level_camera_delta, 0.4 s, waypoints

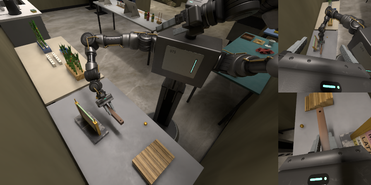R -147 782 517, 52 67 -53, -71 0 -70, 26. L 119 194 489, -70 57 44, 68 33 65, 110. Base. Camera 944, 4 74 67, 100 -6 0

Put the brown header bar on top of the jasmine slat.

R376389479499496500475 L500500500 B500500500
